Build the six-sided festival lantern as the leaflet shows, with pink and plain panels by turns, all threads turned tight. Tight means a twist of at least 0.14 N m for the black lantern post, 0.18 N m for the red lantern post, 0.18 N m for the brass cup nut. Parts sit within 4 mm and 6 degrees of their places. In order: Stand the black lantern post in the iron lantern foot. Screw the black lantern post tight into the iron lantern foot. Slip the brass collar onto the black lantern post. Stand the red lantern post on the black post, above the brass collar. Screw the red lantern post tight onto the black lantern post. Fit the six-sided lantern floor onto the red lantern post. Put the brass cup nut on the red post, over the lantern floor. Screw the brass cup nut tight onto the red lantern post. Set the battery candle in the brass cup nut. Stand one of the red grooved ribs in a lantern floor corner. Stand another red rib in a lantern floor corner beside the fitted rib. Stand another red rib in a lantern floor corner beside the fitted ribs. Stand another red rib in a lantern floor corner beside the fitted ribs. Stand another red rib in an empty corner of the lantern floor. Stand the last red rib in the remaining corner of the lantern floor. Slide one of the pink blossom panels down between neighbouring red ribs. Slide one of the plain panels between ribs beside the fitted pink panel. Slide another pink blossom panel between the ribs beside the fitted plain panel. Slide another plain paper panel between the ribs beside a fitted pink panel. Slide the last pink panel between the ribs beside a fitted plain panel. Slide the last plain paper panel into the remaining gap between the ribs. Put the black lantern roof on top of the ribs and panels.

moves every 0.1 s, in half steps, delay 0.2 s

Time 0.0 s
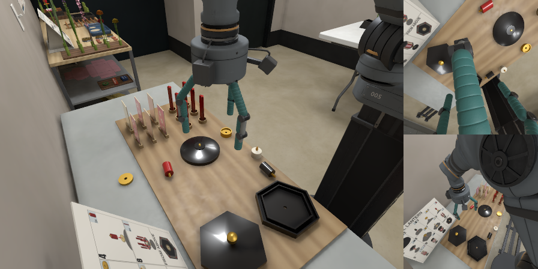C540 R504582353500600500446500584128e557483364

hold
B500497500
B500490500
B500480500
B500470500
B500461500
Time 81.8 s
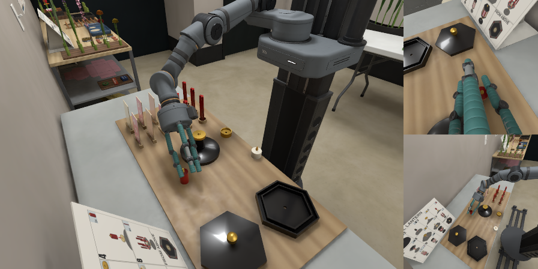C540 R484629366528568432436461434050e499547450

R480496515571476542500
R482494515564478537500
R484496513553484532500
R487504508536490523500
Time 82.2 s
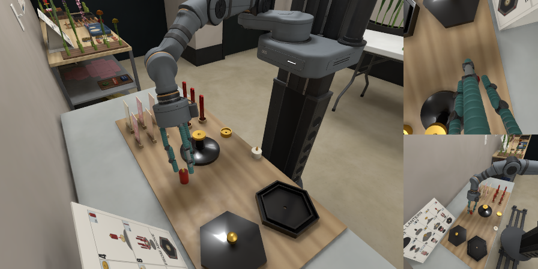C540 R480627369513596477457484411050e501530428

R493510505520494513500
R497510505
R500504502504500501500
hold
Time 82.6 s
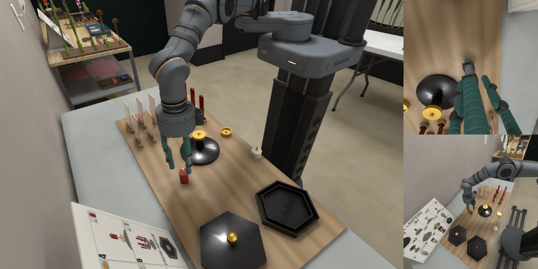C540 R478628371500600499464499407050e504530418

hold
R500514500
R500528502
R500546502
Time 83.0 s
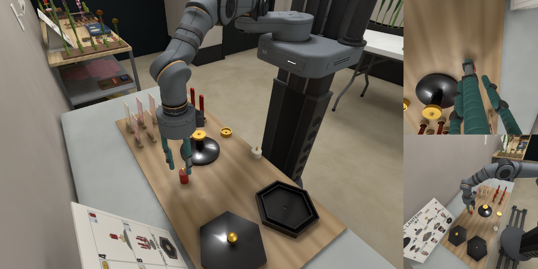C540 R478629371500600500464500407050e504531417

R500556500
R500550500
R500536498
R498518500
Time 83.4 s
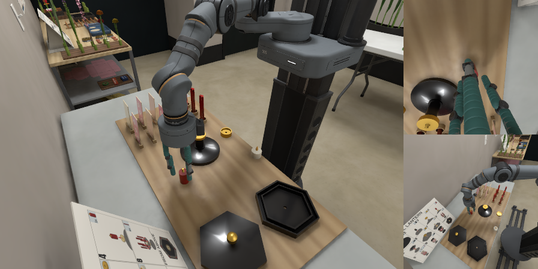C540 R478639371500600501464501407050e503538415

R500506500
hold
hold
hold
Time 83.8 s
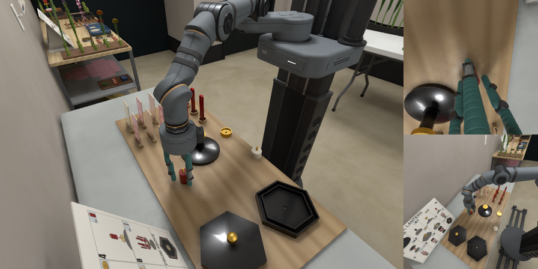C540 R478642371500600500464500407050e503539415

R500500500500500500473
hold
hold
hold
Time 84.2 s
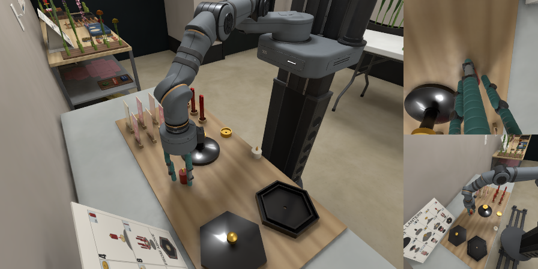C540 R478642371500600500464500407044e503539415

hold
hold
hold
hold
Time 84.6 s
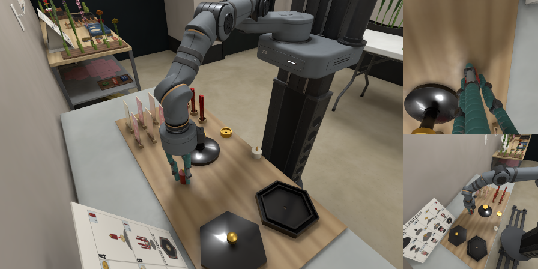C540 R478642371500600500464500407029e503539415

R500500500500500500490
hold
hold
hold
hold
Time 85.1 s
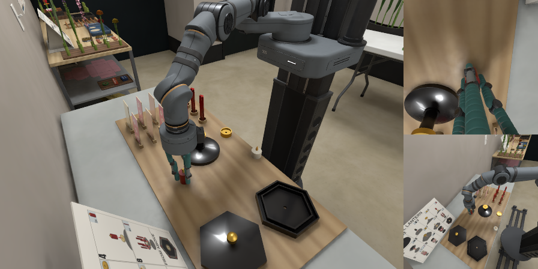C540 R478642371500600500464500407028e503539415

R500488502
R501472506e504484516
R507450519500496500500
R514434536500494500500
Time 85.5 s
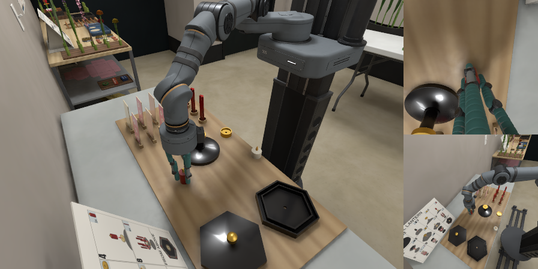C540 R478641371500600500464500407028e503539415

R521418558500490500500
R525412575502488500500
R532422590502486498500
R535440600504486497500
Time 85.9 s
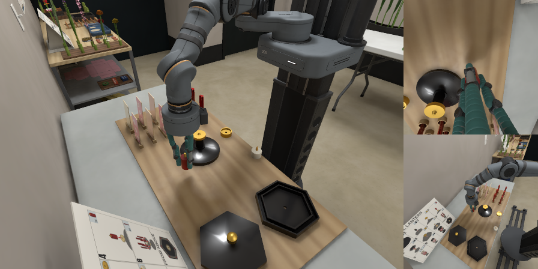C540 R481626380499600499469499405028e508522429

R535468596504488497500
R531490584504490497500
R521508558502492498500
R511514531
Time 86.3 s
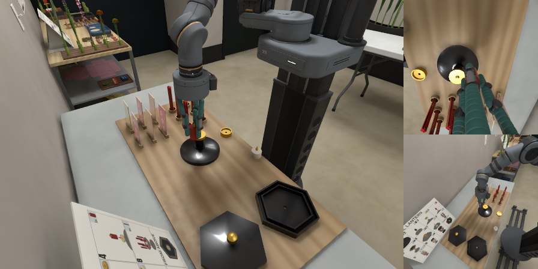C540 R487615398499600499477499403028e513510441

R504510512
hold
hold
R498510500
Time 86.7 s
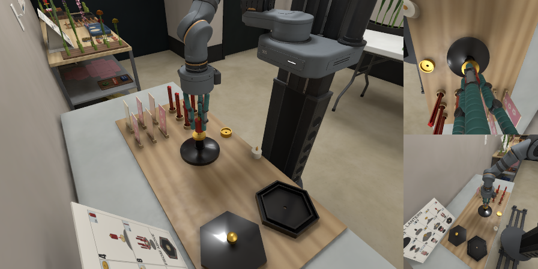C540 R490617406500600500480500402028e515508446

R496518501e498520498
R498518498
R500512500500508500500
R500506500500546500500
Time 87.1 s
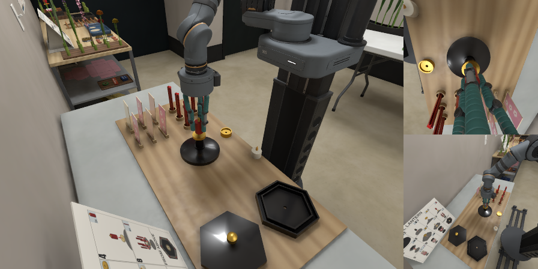C540 R490619406500600500480500402028e515511446

R500506500500586500500
R500506500500606500500
R500506500500612500500e505518503
R500506500500612500500
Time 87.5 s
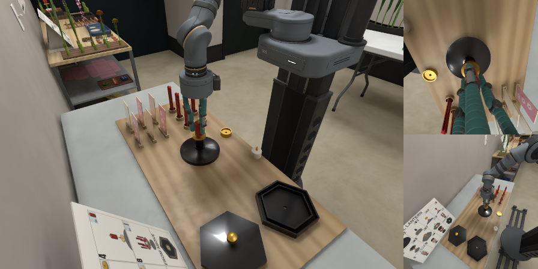C540 R490620406500600500450500413028e515511446

R500506500500612500500
R500506500500612500500
R500506500500614500500e505514503
R500506500500614500500
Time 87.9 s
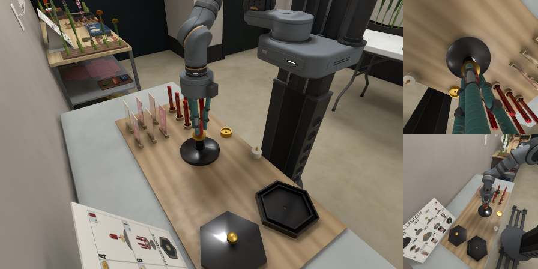C540 R490620406500600500403500477028e516513447

R500506500500612498500e505518509
R500506500500612498500
R500506500500612500500
R500506500500612500500
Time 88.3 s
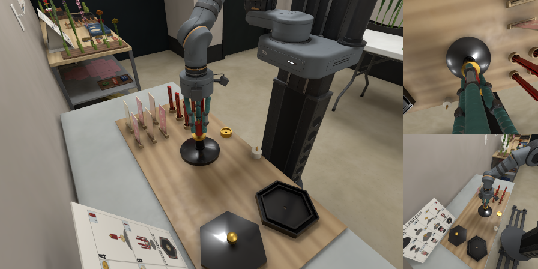C540 R490620406500600500424500565028e517517449

R500506500500612500500e507520505
R500506500498612500500
R500506500498612500500
R500506500500612498500
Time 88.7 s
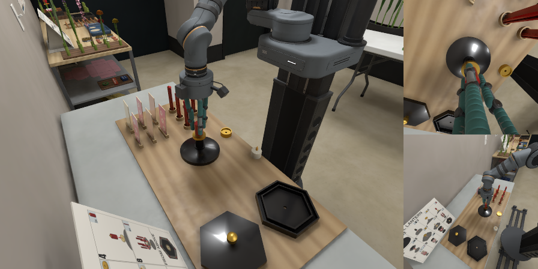C540 R490620406500600501486499599028e518518449

R500506500500612498500e505518507
R500506500500614500500
R500506500500614500500e500508500
R500506500500612500500
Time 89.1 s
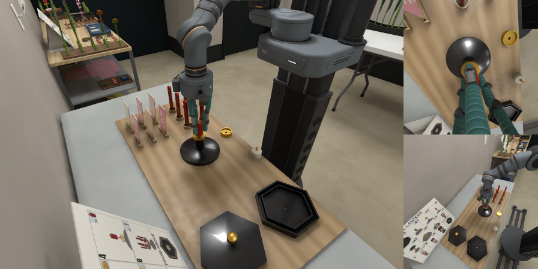C540 R490620406500600500563500578028e519521450

R500506500500612500500
R500506500500612500500
R500506500498604500500
R500506500500566500500
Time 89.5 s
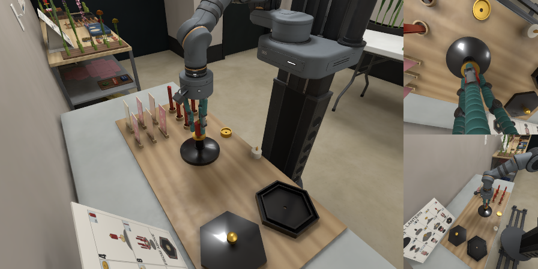C540 R490620406500600500600500496028e520523451

R500506500500526500500
hold
hold
R500506500500500500510
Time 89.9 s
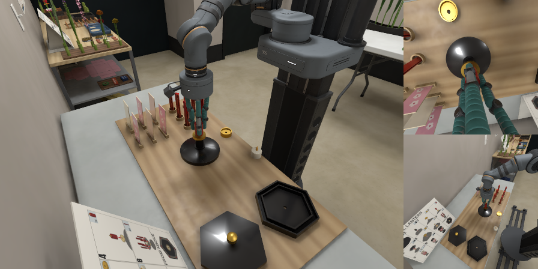C540 R490620406500600500590500457028e520524451

R500506500500500500508
hold
hold
R500498500500492500500
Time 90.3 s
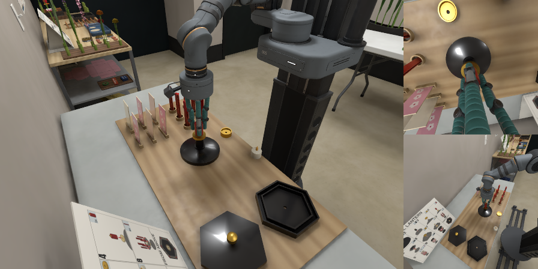C540 R490621406500600500590500457036e520524451

R500500500500456500500
R500500498500416500500e497496496
R500500500500396500500
R500500500500392500500
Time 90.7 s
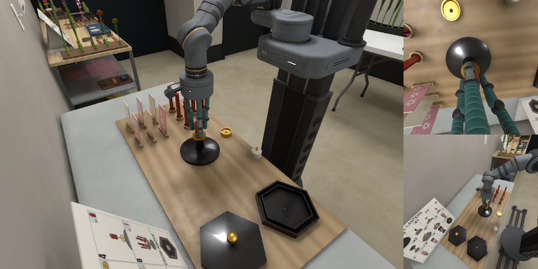C540 R490621406500600500595500470036e520524451

R500500500500392500500
R500500500500392500500
R500498500500392500500e498492498
R500498502500392500500
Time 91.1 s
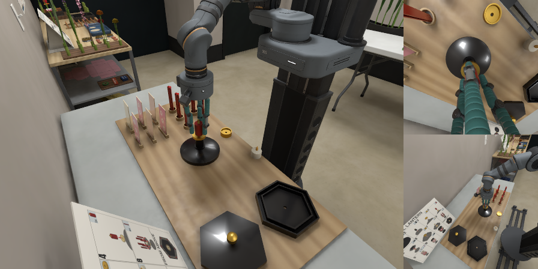C540 R490621406500600500584500555036e519520450

R500500500500392500500
R500500500500394500500
R498500500500394500500
R500500500500392500500
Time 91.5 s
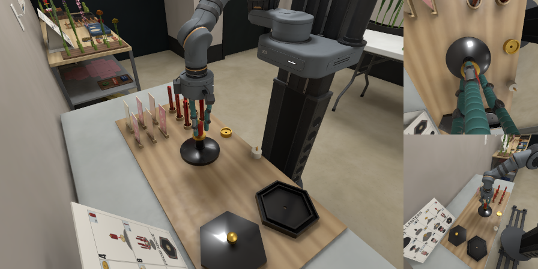C540 R490621406499600500518500598036e518518449

R500500500500392500500e495492497
R500500500500392500500
R500500500502392500500
R500500498500392500500
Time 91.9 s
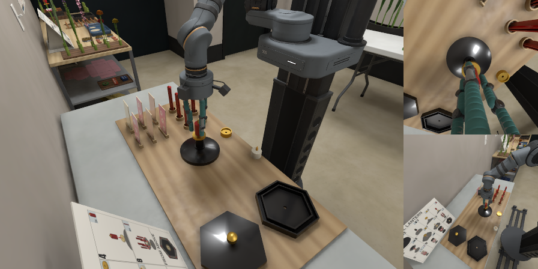C540 R490621406500600500442500582036e517515448

R500500500500394500500e498494498
R500500502500394500500
R500500500500392500500
R500500498500392500500
